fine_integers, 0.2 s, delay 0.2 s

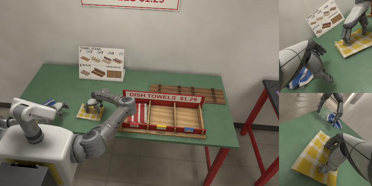R 666 -27 19, 0 1 -100, 2 100 1, 78, tips 11 4 135, 24 97 136, 6 99 135, -11 97 132. L 580 164 74, 17 -9 -98, -99 0 -17, 92, tips 10 4 134, 25 -105 136, 7 -105 136, -12 -106 132. Base. Camera -452 -502 1363, 71 6 -70, 10 -99 1
66573,-2651,1893,353,31370,177,7751,1094,427,13457,2440,9731,13578,617,9866,13517,-1141,9701,13162,57965,16430,7381,-21596,21853,-2795,9245,973,353,13388,2506,-10534,13574,666,-10488,13561,-1174,-10597,13160,0,0,0

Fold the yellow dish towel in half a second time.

66390,-2644,1659,763,31428,270,7681,1094,513,13433,2440,9831,13578,617,9765,13517,-1139,9404,13162,57990,16449,7371,-21601,21857,-2803,9214,1012,275,13441,2502,-10531,13576,663,-10505,13561,-1169,-10614,13158,8,23,2
